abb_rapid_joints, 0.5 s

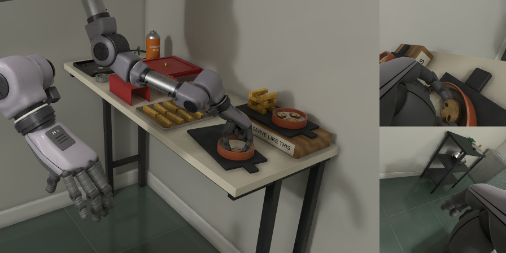R joints 3 27 114 23 -78 11, 491 -382 219, 0 0 -100, 100 0 0, 96, tips 15 -12 123, 26 105 124, 5 106 125, -16 106 122, -40 102 103. L joints 21 -8 57 -32 -49 44, 597 245 41, 0 0 -100, -88 -48 0, 19, tips 15 -22 124, 23 -70 125, 5 -44 66, -12 -42 59, -27 -39 53. Torso joints 642. Base. Camera 884 -860 652, -34 83 -44, 92 40 5
T_ROB_R: MoveAbsJ [3.5,27.4,114.1,23.0,-78.3,11.0], vmax, fine, tool0;
T_ROB_R: g_MoveTo 96.0;
T_ROB_R: Set_thumb [15.0,-12.0,123.1];
T_ROB_R: Set_index [25.9,105.4,124.4];
T_ROB_R: Set_middle [5.0,106.3,125.3];
T_ROB_R: Set_ring [-16.1,106.2,121.7];
T_ROB_R: Set_little [-39.7,102.0,103.2];
T_ROB_L: MoveAbsJ [21.4,-7.5,57.3,-32.2,-49.5,44.2], vmax, fine, tool0;
T_ROB_L: g_MoveTo 19.4;
T_ROB_L: Set_thumb [15.2,-22.5,124.2];
T_ROB_L: Set_index [22.6,-70.1,125.0];
T_ROB_L: Set_middle [5.0,-43.7,66.0];
T_ROB_L: Set_ring [-11.6,-42.1,58.6];
T_ROB_L: Set_little [-27.4,-38.8,53.4];
Set_torso [642.3];
Set_base [0.0,0.0,0.0];

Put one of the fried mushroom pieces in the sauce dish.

T_ROB_R: MoveAbsJ [3.4,27.4,114.1,23.0,-78.3,11.1], vmax, fine, tool0;
T_ROB_L: MoveAbsJ [21.4,-7.6,57.1,-32.6,-49.6,44.9], vmax, fine, tool0;
T_ROB_L: g_MoveTo 21.9;
T_ROB_L: Set_thumb [15.2,-20.4,124.4];
T_ROB_L: Set_index [22.6,-71.4,125.2];
T_ROB_L: Set_middle [5.0,-43.7,65.9];
T_ROB_L: Set_ring [-11.5,-42.1,58.5];
T_ROB_L: Set_little [-27.2,-38.9,53.3];
